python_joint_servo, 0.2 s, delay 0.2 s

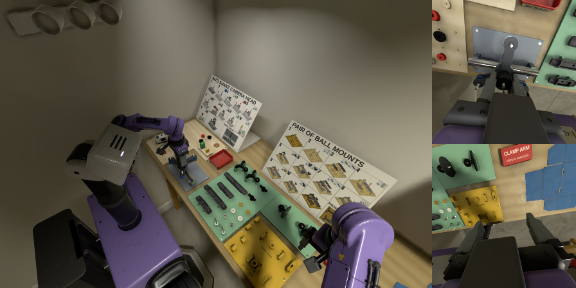R joints 169 68 41 98 56 150 142, 401 -409 228, 0 0 -100, 0 -100 0, 94. L joints 104 70 104 134 -16 -135 117, 335 225 101, 0 0 -100, -1 -100 0, 33. Torso joints 621. Base. Camera 102 -371 811, 42 57 -70, 79 -61 -2
right.servo_j([2.958, 1.183, 0.711, 1.707, 0.978, 2.623, 2.475])
right.gripper.move(0.094)
left.servo_j([1.817, 1.227, 1.822, 2.341, -0.288, -2.350, 2.050])
left.gripper.move(0.033)
torso.move(0.621)
base.move(0.000, 0.000, 0.000)

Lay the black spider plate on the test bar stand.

left.servo_j([1.818, 1.227, 1.820, 2.341, -0.289, -2.349, 2.057])
left.gripper.move(0.048)
